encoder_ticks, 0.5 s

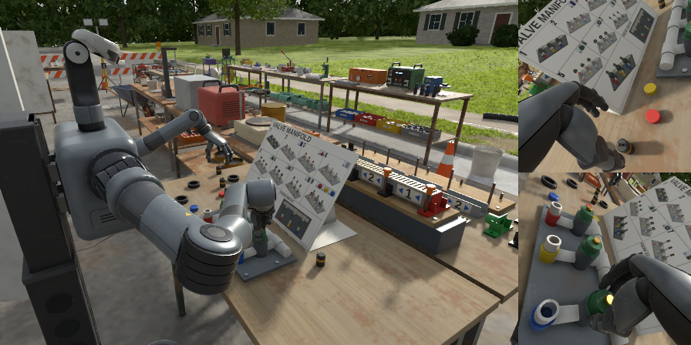R joints 19 84 -36 139 69 -45 7, 443 -172 92, 0 0 -100, 60 80 0, 40, tips 16 19 124, 26 74 125, 6 75 125, -14 43 57. L joints 16 51 5 105 74 -85 -26, 560 363 143, 0 0 -100, -72 69 0, 71, tips 17 -3 124, 28 -90 125, 6 -91 125, -13 -40 67. Torso joints 649. Base. Camera -14 -903 665, 49 78 -39, 85 -53 0
2260,3005,1636,3629,2831,1538,2124,40,16,19,124,26,74,125,6,75,125,-14,43,57,2225,2634,2105,3240,2886,1085,1757,71,17,-3,124,28,-90,125,6,-91,125,-13,-40,67,649,0,0,2048

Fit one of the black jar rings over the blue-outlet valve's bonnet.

2276,3041,1673,3645,2894,1530,2121,46,17,16,124,27,78,125,6,78,125,-13,40,66,2334,2580,2008,2991,2731,1235,1820,71,17,-3,124,27,-91,125,6,-91,125,-13,-40,66,649,0,0,2048
